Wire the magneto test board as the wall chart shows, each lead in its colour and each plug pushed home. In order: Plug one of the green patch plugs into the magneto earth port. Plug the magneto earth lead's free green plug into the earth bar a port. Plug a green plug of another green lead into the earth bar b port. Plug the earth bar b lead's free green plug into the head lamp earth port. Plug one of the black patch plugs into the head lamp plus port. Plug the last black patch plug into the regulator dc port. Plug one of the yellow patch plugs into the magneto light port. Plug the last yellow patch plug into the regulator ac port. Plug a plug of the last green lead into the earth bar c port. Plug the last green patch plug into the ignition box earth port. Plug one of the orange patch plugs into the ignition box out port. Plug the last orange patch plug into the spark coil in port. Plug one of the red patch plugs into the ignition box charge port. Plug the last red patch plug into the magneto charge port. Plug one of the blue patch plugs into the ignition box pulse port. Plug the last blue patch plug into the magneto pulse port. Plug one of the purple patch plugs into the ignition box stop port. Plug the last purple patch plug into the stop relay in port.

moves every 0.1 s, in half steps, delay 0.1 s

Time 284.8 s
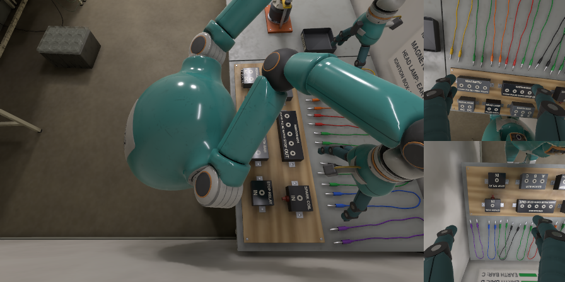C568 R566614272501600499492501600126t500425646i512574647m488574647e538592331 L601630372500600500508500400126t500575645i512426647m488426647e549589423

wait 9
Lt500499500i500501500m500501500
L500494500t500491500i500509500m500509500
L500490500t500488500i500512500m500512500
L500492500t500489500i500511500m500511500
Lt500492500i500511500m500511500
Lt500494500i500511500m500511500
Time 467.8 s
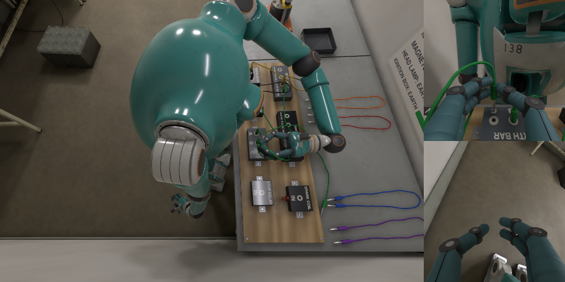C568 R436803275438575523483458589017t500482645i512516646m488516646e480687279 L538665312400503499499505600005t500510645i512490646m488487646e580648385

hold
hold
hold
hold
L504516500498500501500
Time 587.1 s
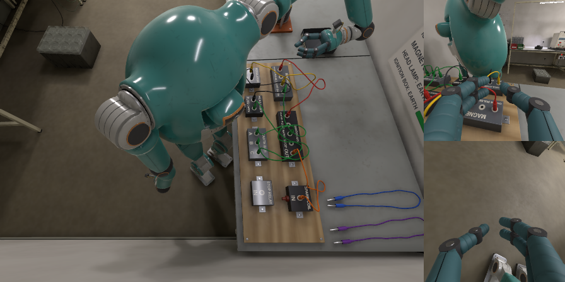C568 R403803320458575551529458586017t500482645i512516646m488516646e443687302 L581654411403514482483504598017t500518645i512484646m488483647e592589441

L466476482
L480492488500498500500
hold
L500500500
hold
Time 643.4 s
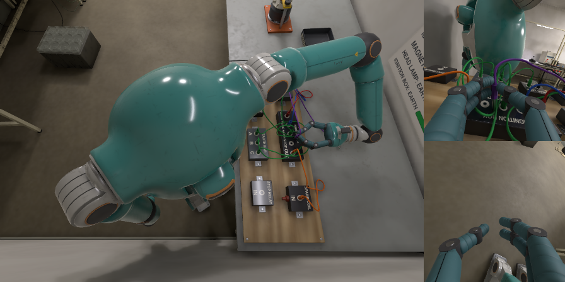C568 R394803285466575557542458580017t500482645i512516646m488516646e431687260 L575672325400503499499481598005t500512645i512491646m488488647e604616368

L507502519512500501500
L506502517
L499498503494500501500
L492494488484500499500
L485492479477500498500
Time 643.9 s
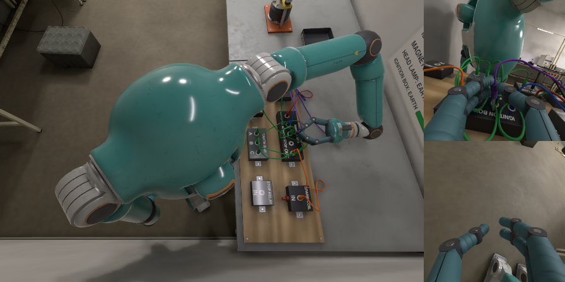C568 R394803285466575557542458580017t500482645i512516646m488516646e431687260 L576672327400502499499480598005t500512645i512491646m488488647e604615368

L481490476472502498500
L479492477471502501500
L481494480476500501500
L487498488487500500500
hold
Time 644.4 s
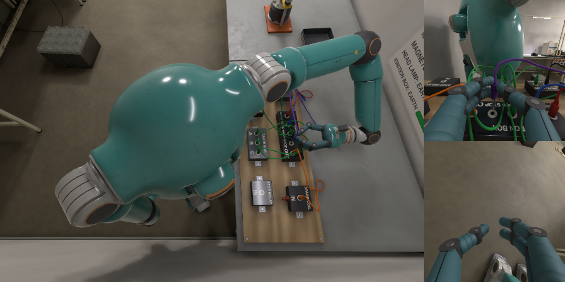C568 R394803285466575557542458580017t500482645i512516646m488516646e431687260 L571670321400503499499503600005t500512645i512491646m488488647e603616369

hold
hold
L505502502501498502500
L510506502499498503500
L507508501
L500508500
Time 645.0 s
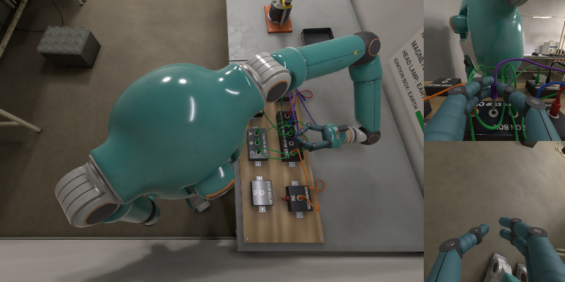C568 R394803285466575557542458580017t500482645i512516646m488516646e431687260 L572671321400501499499504600005t500512645i512491646m488488647e603617368

L496508500
L496508500
L500508500
L504510498
L502510499
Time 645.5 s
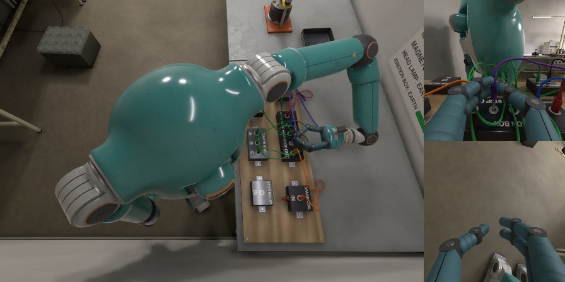C568 R394803285466575557542458580017t500482645i512516646m488516646e431687260 L572673321400501499499504600005t500512645i512491646m488489647e603619368

L500510500
hold
hold
hold
L503500501501500502500t500483492i500513494m500514494
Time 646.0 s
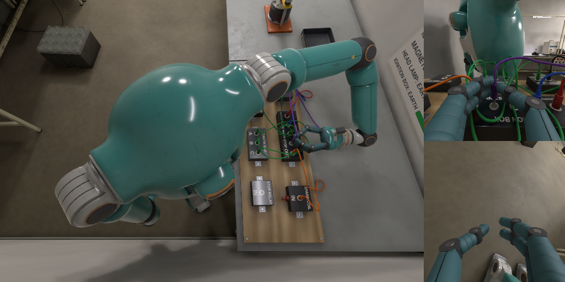C568 R394803285466575557542458580017t500482645i512516646m488516646e431687260 L572674321400501499499504600005t500512645i512491646m488489647e603620368

L503500501499500503500t500482491i500514493m500515493
L502502499
L500504500t500482491
L500506500
L501506502
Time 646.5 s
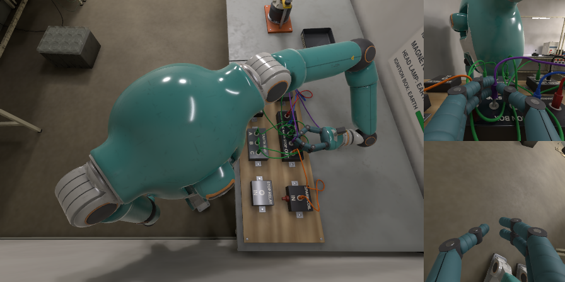C568 R394803285466575557542458580017t500482645i512516646m488516646e431687260 L572675321400500499499504600004t500512645i512492646m488489647e603621367

L499506503
L498506501
L500508500
hold
hold
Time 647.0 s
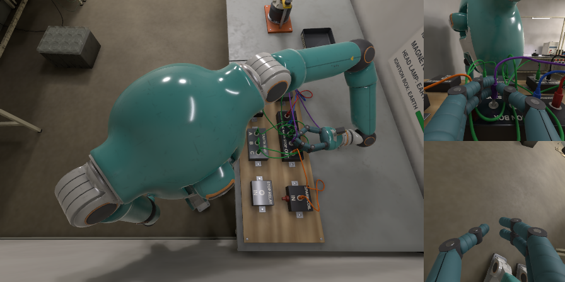C568 R394803285466575557542458580017t500482645i512516646m488516646e431687260 L572675321400500499499504600004t500512645i512492646m488489647e603622367

hold
Lt500481491
L499506498t500481490
L501506497i500514493
L501506497
Lt500483492i500512494m500513494
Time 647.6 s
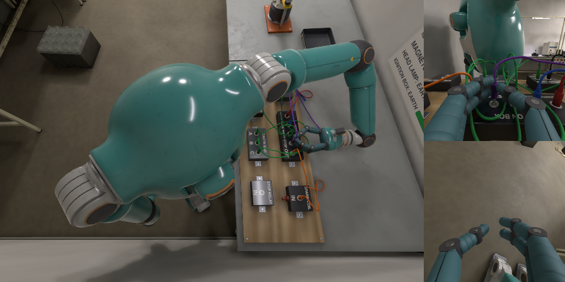C568 R394803285466575557542458580017t500482645i512516646m488516646e431687260 L572676321400500499499504600004t500511645i512492646m488489647e603622367

L500506500t500487494i500509496m500510495
Lt500491497i500506498m500507497
L499506503t500495499i500504499m500504499
hold
L500506500t500493497i500505498m500506498
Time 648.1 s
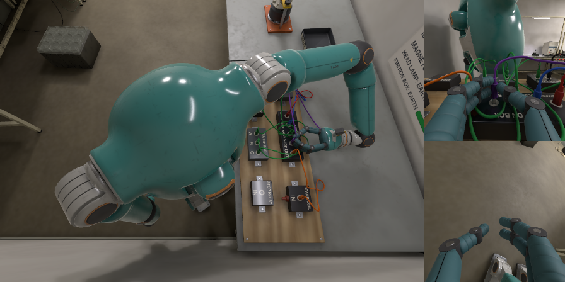C568 R394803285466575557542458580017t500482645i512516646m488516646e431687260 L572676321400500499499504600006t500512646i512491647m488488647e603623367

Lt500492496i500507497m500508497
L500504500t500493497i500505498m500506497
Lt500494498m500505498
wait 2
L500502500
L500500500t500494498i500504499
Lt500497498i500502499m500503499
L498498501501500497500t500501499i500497499m500500499
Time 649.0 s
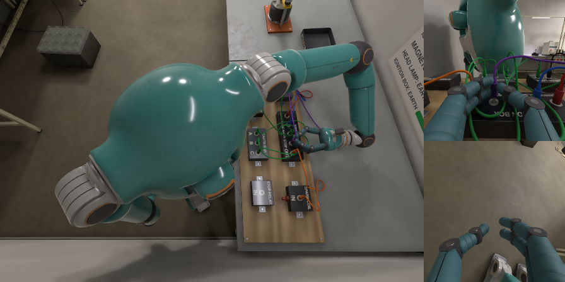C568 R394803285466575557542458580017t500482645i512516646m488516646e431687260 L572677321400500499499504600005t500512646i512491647m488488647e603623367

L496490500501500484500t500504500i500494500m500497500
L494482501502500472500t500494498i500504499m500505498
L495488503501500479500i500506499
L498498501t500492497i500507498m500507498
L500502500t500493497i500506498m500507498
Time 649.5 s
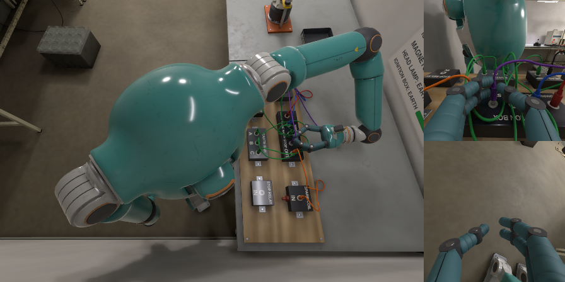C568 R394803285466575557542458580017t500482645i512516646m488516646e431687260 L571675322401514499499504600006t500512645i512490646m488487647e603614370

L500504500t500492497i500507498m500508498
Lt500491496m500508497
Li500508497m500509497
L498506501t500490496
L498510501t500489495i500509496m500510496
L500514500
